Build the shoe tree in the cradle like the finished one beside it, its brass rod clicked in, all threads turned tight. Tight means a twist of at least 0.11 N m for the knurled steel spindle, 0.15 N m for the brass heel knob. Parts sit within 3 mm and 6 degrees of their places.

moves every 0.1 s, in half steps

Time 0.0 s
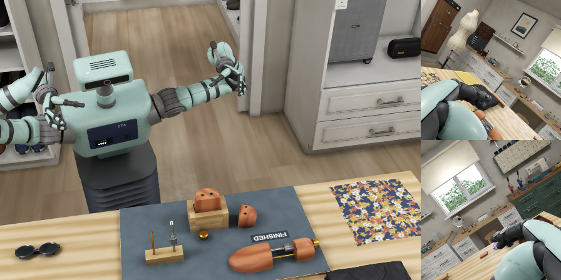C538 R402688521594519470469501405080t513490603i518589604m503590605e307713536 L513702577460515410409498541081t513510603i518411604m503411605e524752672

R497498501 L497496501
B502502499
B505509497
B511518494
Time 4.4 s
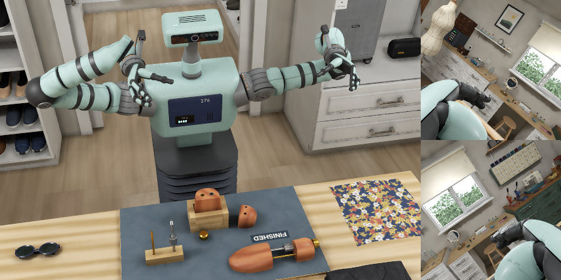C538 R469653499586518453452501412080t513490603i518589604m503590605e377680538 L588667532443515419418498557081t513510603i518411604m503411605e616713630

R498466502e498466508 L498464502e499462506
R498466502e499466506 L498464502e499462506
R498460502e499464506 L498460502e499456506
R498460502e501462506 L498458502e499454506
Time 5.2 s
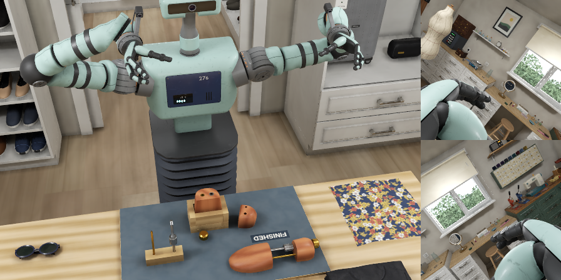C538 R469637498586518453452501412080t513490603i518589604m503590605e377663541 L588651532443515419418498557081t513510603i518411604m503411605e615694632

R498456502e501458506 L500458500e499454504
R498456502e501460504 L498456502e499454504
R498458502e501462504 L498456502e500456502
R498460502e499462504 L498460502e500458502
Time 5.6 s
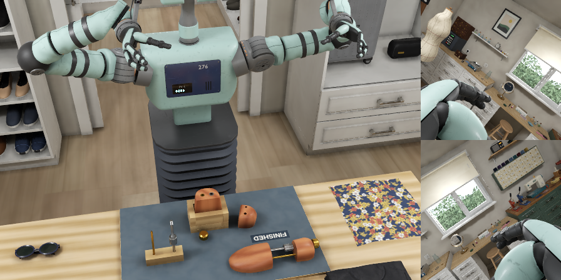C538 R469629498586518453452501412080t513490603i518589604m503590605e377654543 L588643532443515419418498557081t513510603i518411604m503411605e615684633

R498460502e499460504 L498460500e500458502
R498458502e499460504 L498458500e500456502
R498458502e500462502 L498458502e500458502
R498458500e500460502 L498458502e500458500
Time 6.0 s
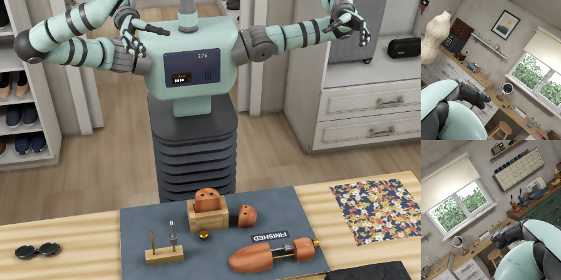C538 R469619498586518453452501412080t513490603i518589604m503590605e377645543 L588633531443515419418498557081t513510603i518411604m503411605e615674633

R498458500e500460502 L498458502e500458500
R498460502e500462500 L498460502e500460500
R498464502502500500500e500462500 L498462502e500462500
R498468502e498464502 L498466502e500466500
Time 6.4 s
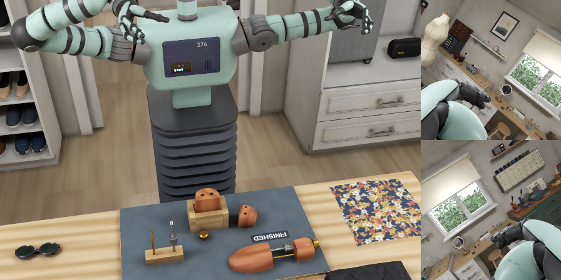C538 R469611497586519453452501412080t513490603i518589604m503590605e377636543 L588625531443515419418498557081t513510603i518411604m503411605e615665634

R498476502e498472502 L498476502502500500500e500476498
R498484500e498484500 L498482502e501486496
R498490500
R498494502
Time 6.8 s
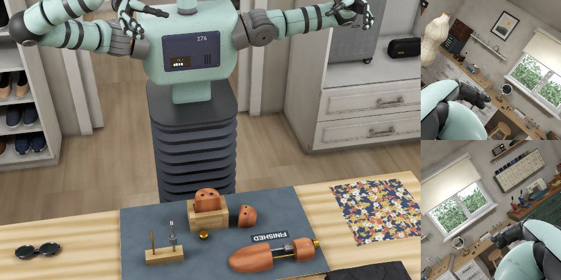C538 R469609497586519453452502412080t513490603i518589604m503590605e377632543 L588622531443515419418497557081t513510603i518411604m503411605e615662633

hold
hold
hold
hold
L498494502 E500510
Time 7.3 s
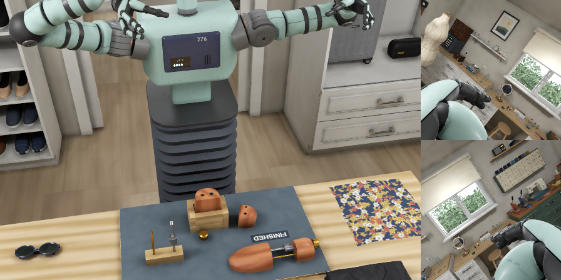C538 R469608497586519453452501412080t513490603i518589604m503590605e377632543 L588622531443515419418497557081t513510603i518411604m503411605e615662633

E500534
E499567
E499598
E498617
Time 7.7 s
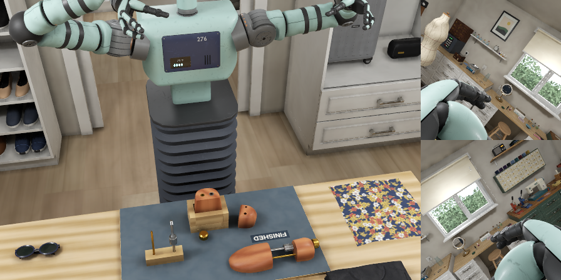C538 R469608497586519453452501412080t513490603i518589604m503590605e377632543 L588622531443515419418497557081t513510603i518411604m503411605e615662633

E498621
E499608
E499580
hold
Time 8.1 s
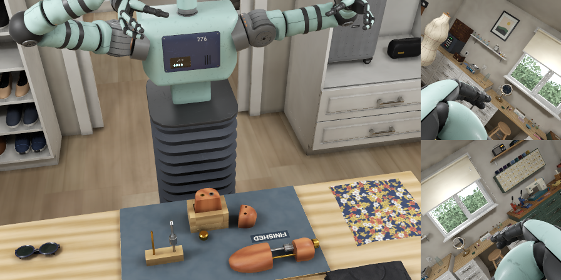C538 R469608497586519453452501412080t513490603i518589604m503590605e377632543 L588622531443515419418497557081t513510603i518411604m503411605e615662633

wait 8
Ri501500500m501500500
Ri502500500
Rm502500500
hold
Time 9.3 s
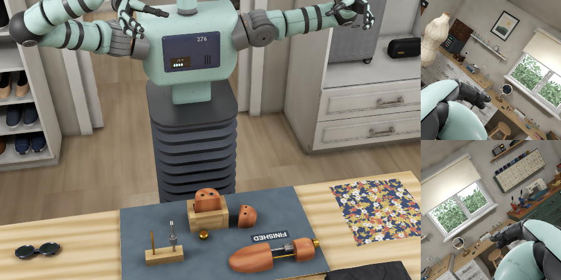C538 R469608497586519453452501412080t513490603i520589604m505590605e377632543 L588622531443515419418497557081t513510603i518411604m503411605e615662633

hold
hold
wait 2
Re493484515
Re491474527
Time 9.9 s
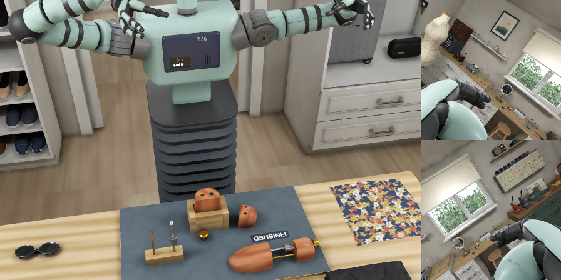C538 R469608497586519453452501412080t513490603i520589604m505590605e376631545 L588622531443515419418497557081t513510603i518411604m503411605e615662633

Re491474529
R496506501507496495500t500505501i500492501m500494500e490488521 L501504496498500498500
R497522495518490491500t500511501i500486501m500489500 L506514481497500495500
R496542487531484483500t500512501i500486501m500488500 L508526467495502495500
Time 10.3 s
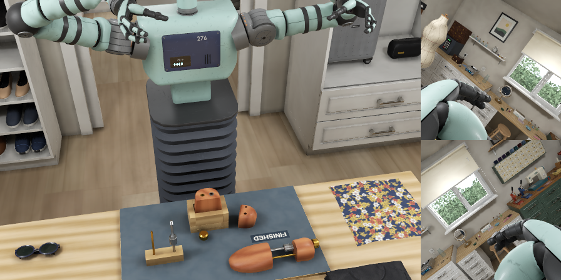C538 R469612497590518460457512411070t513497605i520578606m505582605e374629549 L589625528443515419418500557081t513510603i518411604m503411605e615662633

R497560481543480473500t500512500i500489500m500488500 L509536459493502493500
R496566479551478467500t500511500i500495500m500488500 L508544457494502491500
R497566481553480463500t500505500i500497500m500495500 L506548454494504489500
R497564483554484459500t500505500i500496500m500495500 L502554458494508487500
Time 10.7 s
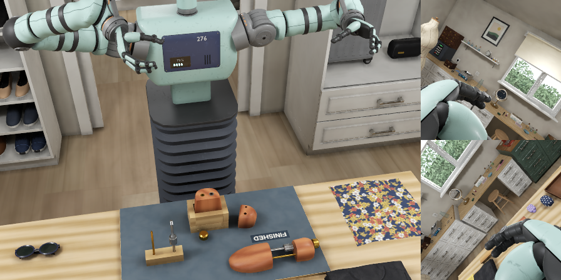C538 R470627492598505479480555419050t513508605i520571606m505571605e370638548 L591636518442515420420509560081t513510603i518411604m503411605e616663631

R499562486553486457500t500505500i500498500m500498500 L497560463494510487500
R500560490553490457500t501519497i500491499m500491498e486540499 L490564468494510487500
R499558492553494457500t500501500i500499500m500499500e488538500 L483566472497512485500
R501556492553496455500t500497500e491544496 L480564478497514483500
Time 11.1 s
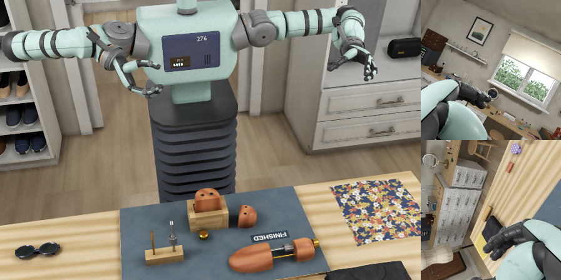C538 R470640489596478482509585448036t513517604i520566605m505566605e366648548 L588651510437519425428520566081t513510603i518411604m503411605e616666628

R501556492553498455500m500503501 L479560482497514485500
R501554492553500455500 L478556486498514489500
R503552494553502455500 L477548492497512493500
R503550494553506455500 L476550496497514493500
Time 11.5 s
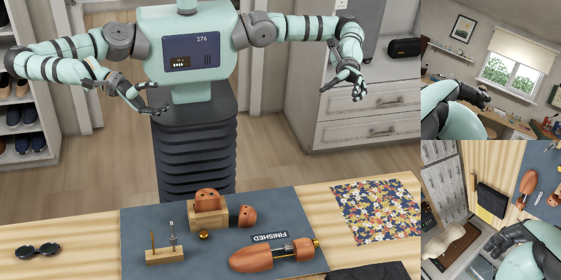C538 R470652486584456467541590485044t513511604i520568606m505568605e365659547 L583664507431522431437527572081t513510603i518411604m503411605e617673624

R503550496553508457500 L471556501500516488500
R503548496553508457500 L467562504501518486500
R505548497553510457500 L462564505501520486500
R505548497552512459500 L462562509503522486500
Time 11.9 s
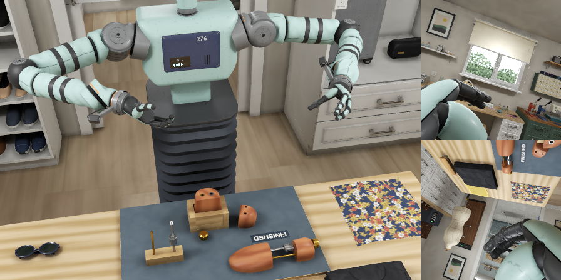C538 R471662484566450445566574512044t513511604i520568606m505568605e365669546 L577677507425529440449533580081t513510603i518411604m503411605e617676622

R505548495554514459500 L463562512502522488500
R505548495556516461500 L463562516502522488500
R503546494556518461500e512514488 L462560521502524490500
R503546494555520463500e510520488 L460560527502524490500
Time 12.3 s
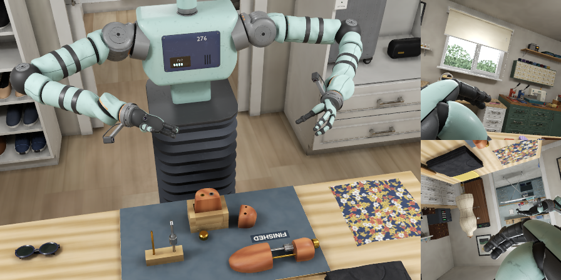C538 R471675481540465415589536528044t513511604i520568606m505568605e367672544 L567693512418537456469535588081t513510603i518411604m503411605e617675620

R503548492557520468500 L462558530504524491500
R504550491558522470500 L462556532503524492500
R504548491558526472500 L463554534503524492500
R504552489559528476500 L463554538503524492500
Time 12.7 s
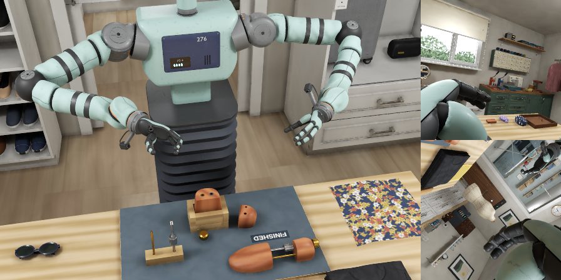C538 R471686479521495402598506521044t513511604i520568606m505568605e371675540 L559706518414542470485535592081t513510603i518411604m503411605e617675617

R504556487560528480500 L464552540505524493500
R504558487560530484500 L466552543505526495500
R505556485561532489500 L467550547505526495500
R503558484562532493500e541488467 L469546547505524495500
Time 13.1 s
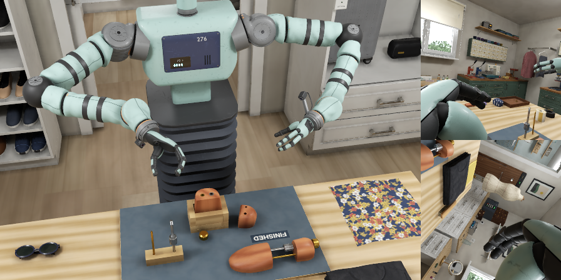C538 R472703474498544410599489492044t513511604i520568606m505568605e378676533 L551720529412547490506532595081t513510603i518411604m503411605e617676615

R503558482560534497500e547482464 L474538544505522497500
R504560480561534501500 L476532540505520497500
R504562480562534505500 L482526533505516497500
R505562483560536507500 L488516522504510499500
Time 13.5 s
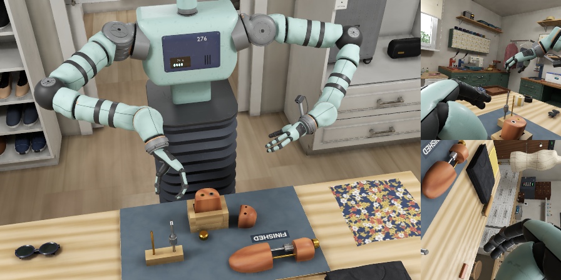C538 R472717471479575438594498466044t513511604i520568606m505568605e389673526 L547726537413549503519529594081t513510603i518411604m503411605e617677613

R505568483559538509500 L494506511
R502568488550530507500 L497498504500502500500
R501560496532520502500
R498542500516510501500 L497496504
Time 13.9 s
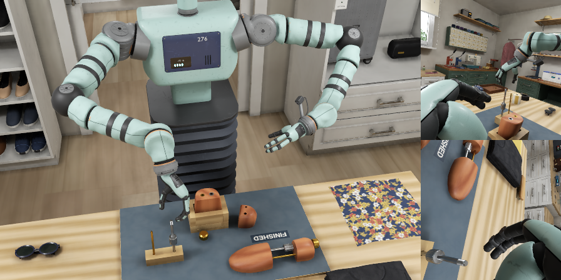C538 R473734469465591476583519448044t513511604i520568606m505568605e402675520 L547728538413548505521528594081t513510603i518411604m503411605e617677613

R495516503
hold
hold
R498498502
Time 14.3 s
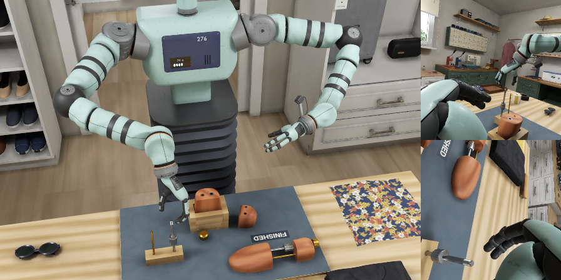C538 R473735469465591477583520448044t513511604i520568606m505568605e403676520 L546727538413548505521528594081t513510603i518411604m503411605e617677613

hold
hold
R498496502 L498494502
R495494503
hold
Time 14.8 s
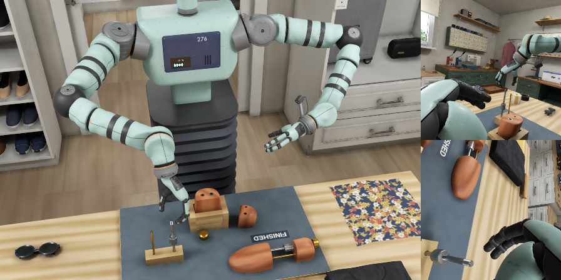C538 R473735469465591477583520448044t513511604i520568606m505568605e403676520 L546727538413548505521528594081t513510603i518411604m503411605e617677613

hold
hold
R500526502500502498500t500503500i500497500m500497500
R502554502t500505500i500498500m500498500
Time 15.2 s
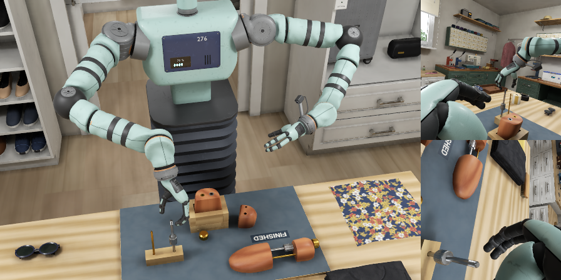C538 R473739469465591478583519448042t513512604i520566606m505566605e403677520 L546727538413548505521528594081t513510603i518411604m503411605e617677613

R500574502500502500500t501518497i500492499m500492498
R500584502t500503500i500498500m500498500
R499572504t501513498i500492499m500492499
R497554504t499493501i500501500m500502501
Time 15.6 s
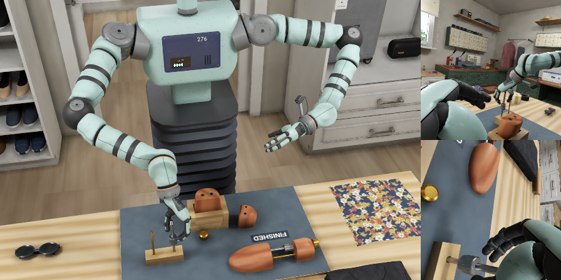C538 R473756469464591478583520447024t514523603i520560605m505560605e406687522 L546727538413548505521528594081t513510603i518411604m503411605e617677613

R497534504
R500518502
R498508502m500501500
hold
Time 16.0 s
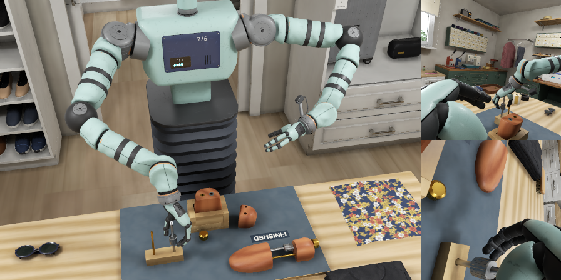C538 R473760469464591478583520447035t512516604i520563605m505564605e408691523 L546727538413548505521528594081t513510603i518411604m503411605e617677613

hold
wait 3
R497494504
hold
hold
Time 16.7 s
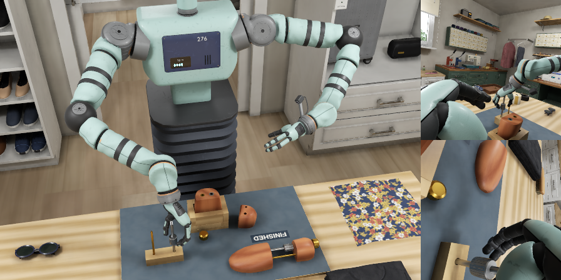C538 R473760469465591478583519447035t512515604i520563605m505564605e407691523 L546727538413548505521528594081t513510603i518411604m503411605e617677613

hold
R498498500t500506500i500495500m500495500
Rt500511500i500489500m500489500
Rt501506500i500498500m500498500
Rt502518495i499492498m500492497
